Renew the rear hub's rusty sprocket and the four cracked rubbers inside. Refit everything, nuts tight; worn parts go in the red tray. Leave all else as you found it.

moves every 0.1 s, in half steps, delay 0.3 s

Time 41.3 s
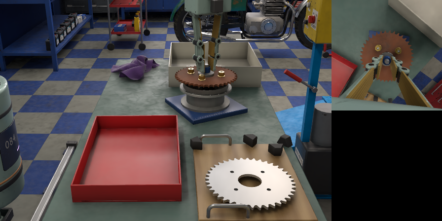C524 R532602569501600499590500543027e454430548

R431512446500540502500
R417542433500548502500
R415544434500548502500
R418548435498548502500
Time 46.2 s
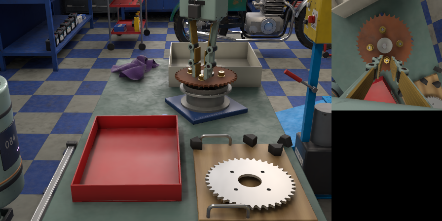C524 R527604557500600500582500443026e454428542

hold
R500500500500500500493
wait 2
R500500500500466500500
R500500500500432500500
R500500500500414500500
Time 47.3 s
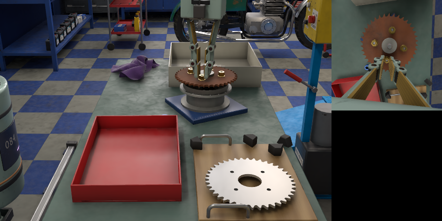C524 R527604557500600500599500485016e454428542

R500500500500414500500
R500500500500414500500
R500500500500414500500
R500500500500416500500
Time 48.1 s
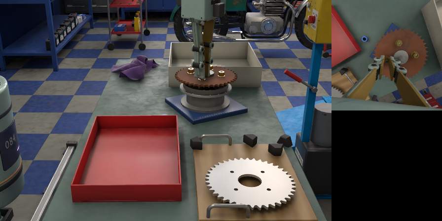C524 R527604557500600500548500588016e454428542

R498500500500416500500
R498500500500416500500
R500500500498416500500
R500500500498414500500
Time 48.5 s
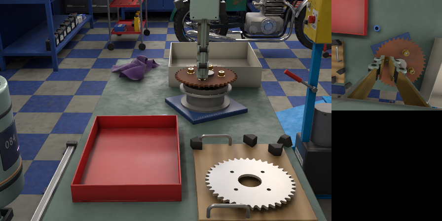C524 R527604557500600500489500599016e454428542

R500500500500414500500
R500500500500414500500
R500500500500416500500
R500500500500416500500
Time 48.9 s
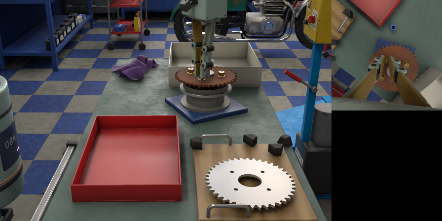C524 R527604558500600500434500575016e454428542

R500500500500416500500
R500500500500414500500
R500500500500414500500
R500500500500416500500
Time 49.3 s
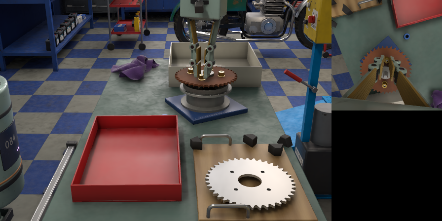C524 R527604558500600500405500532016e454428542

R500500500500416500500
R500500500500414500500
R500500500500414500500
R500500500500416500500
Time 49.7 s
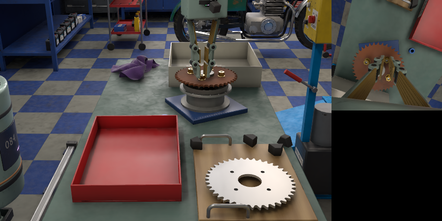C524 R527604558500600500404500472016e454428542

R500500500500416500500
R500500500500416500500
R500500500500414500500
R500500500500418500510
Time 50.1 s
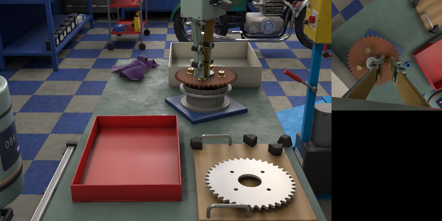C524 R527604557500600500443500418016e454428542

R500500500500444500509
hold
hold
R500500500500506500500
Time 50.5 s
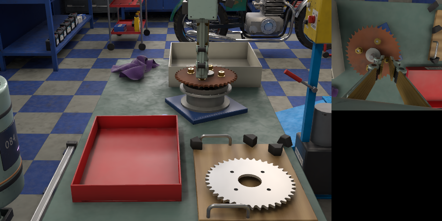C524 R527604557500600500493500400016e454428542

R500500500500532500500
R500500500500564500500
R500500500500582500500
R500500500500586500500
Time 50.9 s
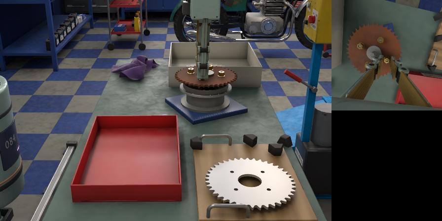C524 R527604558500600500500500400025e454428542

R500500500500586500500
R500500500500588500500
R500500500500588500500
R500500500500586500500
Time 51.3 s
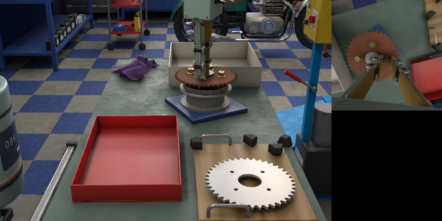C524 R527604557500600500446500416025e454428542

R500500500500586500500
R500500500500586500500
R500500500500586500500
R500500500500588500500
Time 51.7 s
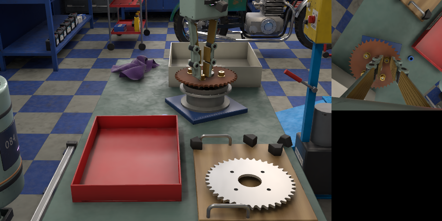C524 R527604557500600500407500464025e454428542

R500502500500588500500
R500502500500586500500
R500500500500586500500
R500500500500586500500
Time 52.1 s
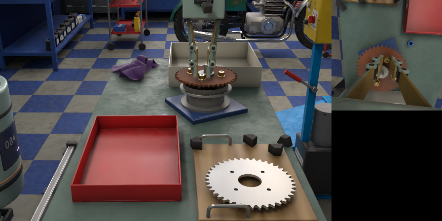C524 R527604557500600500403500525025e454428542

R500500500500586500500
R500500500500586500500
R500500500500586500500
R500500500500586500500
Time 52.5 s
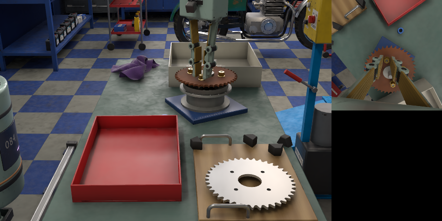C524 R527604557500600500430500571025e454428542

R500500500500586500500
R500500500500588500500
R500500500500588500500
R500502500500586500500
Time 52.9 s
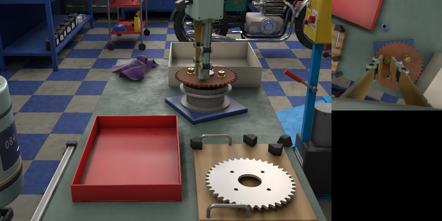C524 R527604557500600500492500600025e454428542

R500500500500586500500
R500500500500586500500
R500500500500584500484
R500500500500556500500
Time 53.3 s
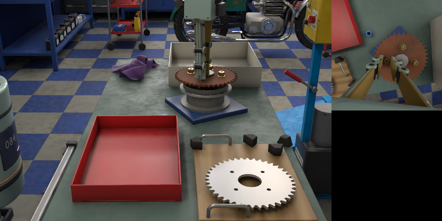C524 R527604557500600500551500586025e454428542

hold
hold
hold
hold
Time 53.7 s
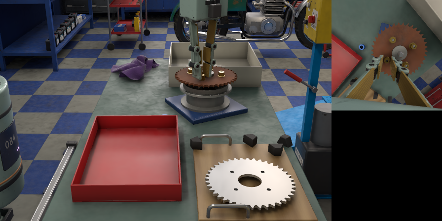C524 R527604557500600500585500553025e454428542

R500500500500496500493
R500500500500470500500
R500500500500438500500
R500500500500418500500
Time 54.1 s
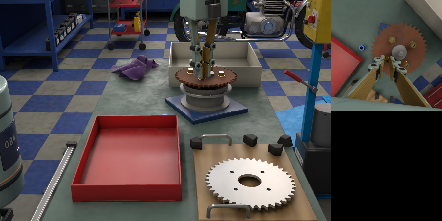C524 R527604557500600500585500553016e454428542

R500500500500412500500
R500500500500412500500
R500500500500414500500
R500500500500414500500
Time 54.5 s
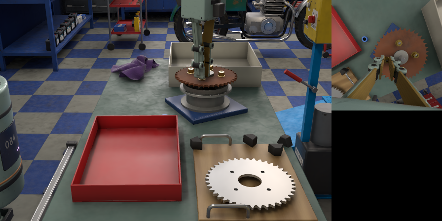C524 R527604557500600500554500584016e454428542

R500500500500414500500
R500500500500412500500
R500500500500412500500
R500500500500414500500
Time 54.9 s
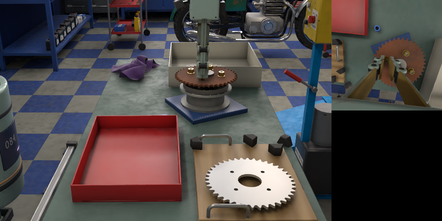C524 R527604557500600500488500599016e454428542

R500500500500414500500
R500500500500414500500
R500500500500414500500
R500500500500414500500
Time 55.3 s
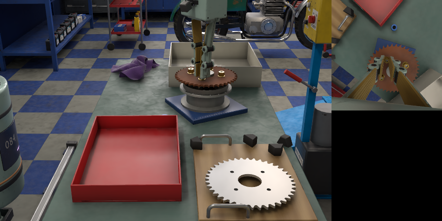C524 R527604558500600500432500573016e454428542

R500500500500412500500
R500500500500412500500
R500500500500414500500
R500500500498414500500
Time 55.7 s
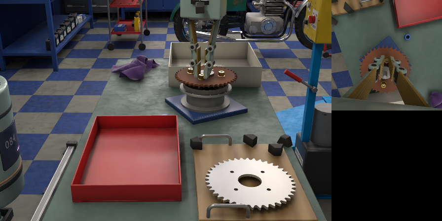C524 R527604558500600500402500520016e454428542

R500500500498414500500
R500500500500412500500
R500500500502412500500
R500500500500414500500
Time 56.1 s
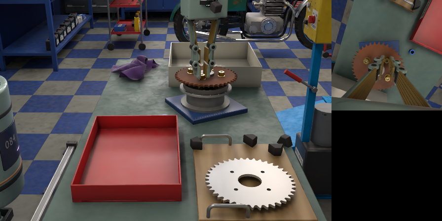C524 R527604558500600499409500460016e454428542

R500500500498414500500
R500500500500414500500
R500500500500414500500
R500500500500418500510
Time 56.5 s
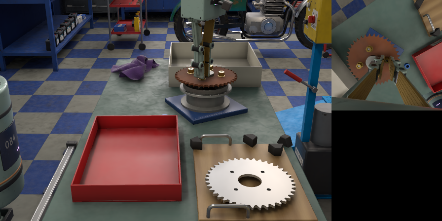C524 R527604558500600499449500414016e454428542

R500500500500444500509
R500500500500476500500
hold
hold
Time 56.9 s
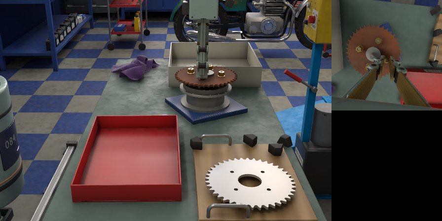C524 R527604557500600500501500400026e454428542

hold
R500500500500536500500
R500500500500570500500
R500500500500588500500
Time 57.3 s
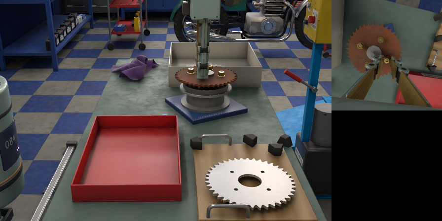C524 R527604557500600500503500400025e454428542

R500500500500588500500
R500500500500588500500
R500500500500588500500
R500500500500586500500
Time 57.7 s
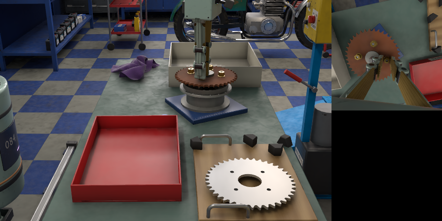C524 R527604558500600500451500413025e454428542

R500500500500586500500
R500500500500586500500
R500500500500588500500
R500500500500586500500
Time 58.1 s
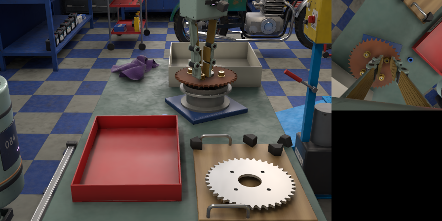C524 R527604557500600500413500451025e454428542

R500500500500586500500
R500500500500588500500
R500500500500588500500
R500500500500586500500
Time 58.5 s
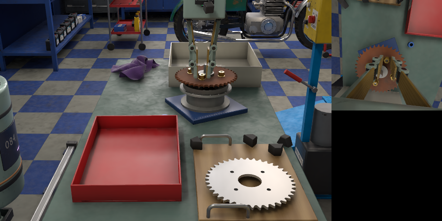C524 R527604557500600500401500511025e454428542

R500500500500586500500
R500500500500586500500
R500500500500588500500
R500500500500588500500
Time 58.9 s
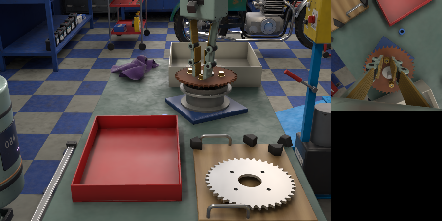C524 R527604557500600500432500573025e454428542

R500500500500586500500
R500500500500586500500
R500500500500588500500
R500500500500588500500
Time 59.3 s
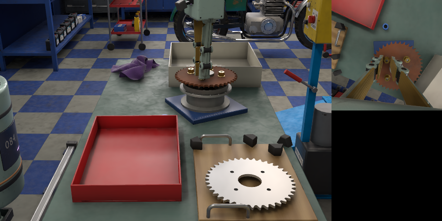C524 R527604557500600500480500598025e454428542

R500502500500586500500
R500502500500586500500
R500500500500586500500
R500500500500586500500
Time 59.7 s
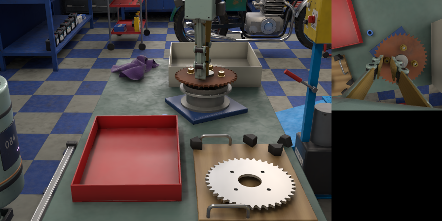C524 R527604557500600500548500588025e454428542

R500500500500588500500
R500500500500588500500
R500500500500588500500
R500500500500586500500
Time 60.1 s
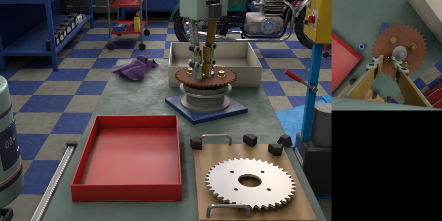C524 R527604557500600500586500551025e454428542

R500500500500586500500
R500500500500586500500
R500500500500572500484
R500500500500540500500
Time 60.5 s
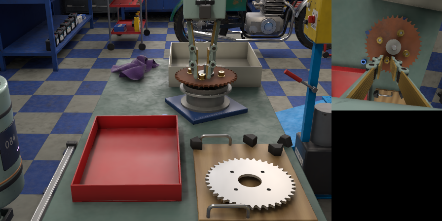C524 R527604557500600500600500491025e454428542

hold
hold
hold
hold
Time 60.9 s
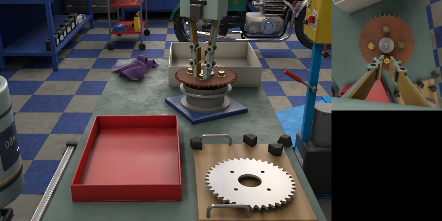C524 R527604557500600500588500452016e454428542

R500500500500484500493
R500500500500452500500
R500500500500424500500
R500500500500414500500
R500500500500412500500
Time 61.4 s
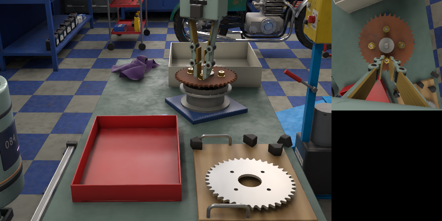C524 R527604557500600500591500459016e454428542

R500500500500412500500
R500500500500412500500
R500500500500414500500
R500500500500414500500
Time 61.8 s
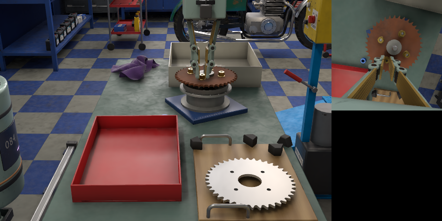C524 R527604557500600500598500519016e454428542

R500500500500414500500
R500500500500412500500
R500500500500412500500
R500500500500412500500
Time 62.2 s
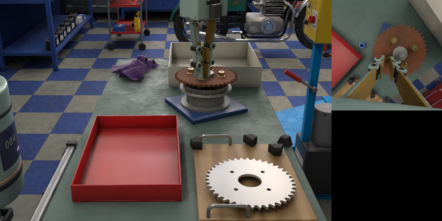C524 R527604557500600500569500572016e454428542

R500500500500412500500
R500500500500412500500
R500500500500414500500
R500500500500414500500
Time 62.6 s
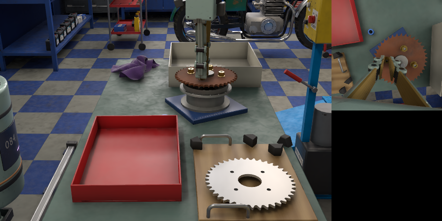C524 R527604557500600500513500599016e454428542

R500500500498414500500
R500500500500414500500
R500500500500412500500
R500500500500412500500
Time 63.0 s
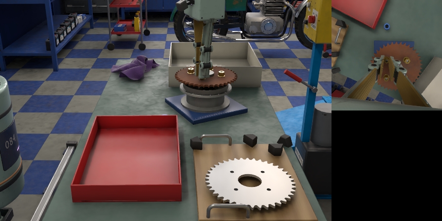C524 R527604557500600500453500588016e454428542

R500500500500412500500
R500500500500412500500
R500500500500414500500
R500500500500414498500
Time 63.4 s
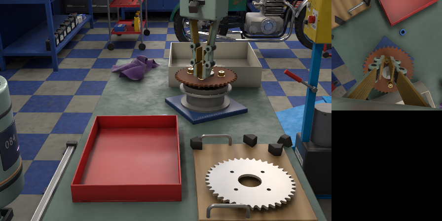C524 R527604558500600500410500544016e454428542

R500500500500414500500
R500500500500412500500
R500500500498412500500
R500500500500412498500
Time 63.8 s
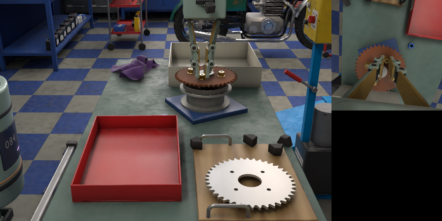C524 R527604558500600500401500484016e454428542

R500500500500414500500
R500500500500414500500
R500500500500412500500
R500500500500412500500
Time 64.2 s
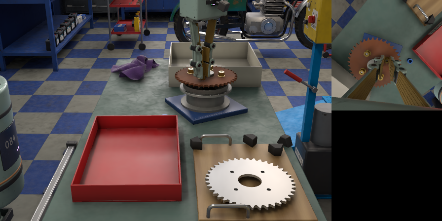C524 R527604558500600500424500435016e454428542

R500500500500416500510
R500500500500442500509
R500500500500474500500
hold
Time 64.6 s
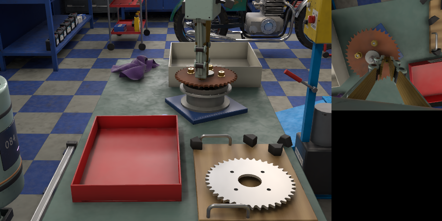C524 R527604557500600500476500403016e454428542

hold
hold
R500500500500534500500
R500500500500570500500
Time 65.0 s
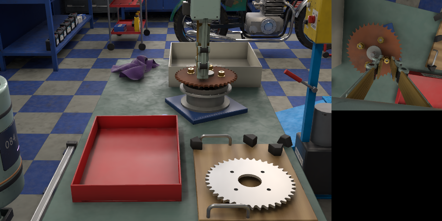C524 R527604557500600500503500400025e454428542

R500500500500588500500
R500500500500588500500
R500500500500588500500
R500500500500586500500
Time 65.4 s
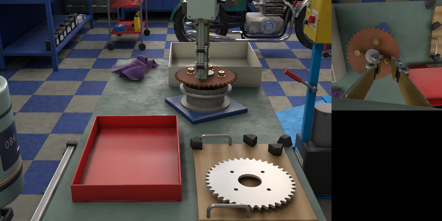C524 R527604557500600500472500404025e454428542

R500500500500586500500
R500500500500586500500
R500500500500588500500
R500500500500588500500
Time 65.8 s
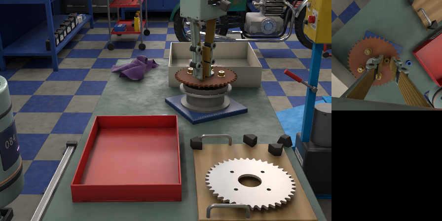C524 R527604557500600500421500438025e454428542

R500500500500588500500
R500500500500586500500
R500500500500586500500
R500500500500586500500
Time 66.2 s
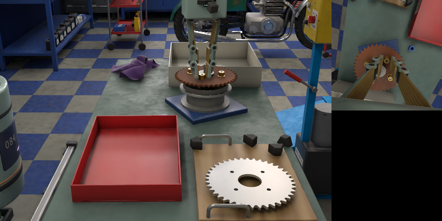C524 R527604557500600500400500496025e454428542

R500500500500588500500
R500500500500588500500
R500500500500586500500
R500500500500586500500
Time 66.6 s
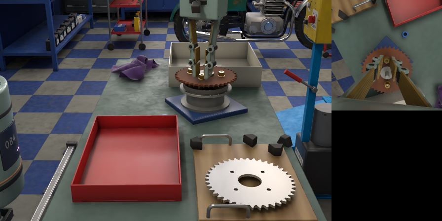C524 R527604557500600500421500562025e454428542

R500502500500586500500
R500500500500588500500
R500500500500588500500
R500500500500586500500
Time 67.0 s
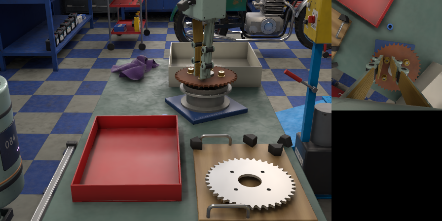C524 R527604557500600500464500593025e454428542

R500500500500586500500
R500500500500588500500
R500500500500588500500
R500502500500586500500
